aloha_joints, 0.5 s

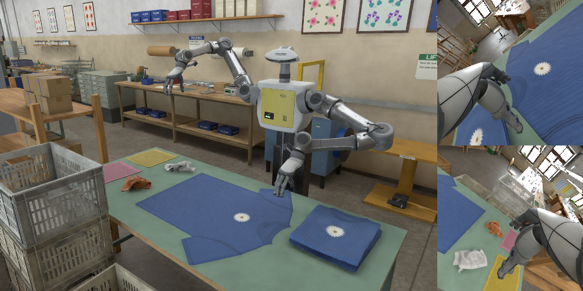R joints 31 142 -45 108 -34 41 161, 439 -512 1291, 0 0 -100, 100 0 0, 104, tips 9 -10 133, 25 112 135, 7 113 135, -11 113 131. L joints 32 74 -56 134 26 -67 75, 541 296 947, 3 -1 -100, -100 4 -3, 104, tips 9 10 133, 25 -112 135, 6 -113 135, -11 -113 131. Torso joints 772. Base. Camera 1683 888 1600, -72 -61 -33, -65 76 -1
[0.550, 1.291, -0.969, 2.345, 0.460, -1.162, 1.308, 1.00, 0.009, 0.010, 0.133, 0.025, -0.112, 0.135, 0.006, -0.113, 0.135, -0.011, -0.113, 0.131, 0.535, 2.484, -0.785, 1.877, -0.593, 0.721, 2.805, 1.00, 0.009, -0.010, 0.133, 0.025, 0.112, 0.135, 0.007, 0.113, 0.135, -0.011, 0.113, 0.131, 0.772, 0.000, 0.000, 0.000]

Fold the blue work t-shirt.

[0.548, 1.293, -0.972, 2.352, 0.477, -1.197, 1.326, 1.00, 0.009, 0.010, 0.133, 0.025, -0.112, 0.135, 0.007, -0.113, 0.135, -0.011, -0.113, 0.131, 0.535, 2.485, -0.785, 1.877, -0.593, 0.721, 2.805, 1.00, 0.009, -0.010, 0.133, 0.025, 0.112, 0.135, 0.007, 0.113, 0.135, -0.011, 0.113, 0.131, 0.772, 0.000, 0.000, 0.000]
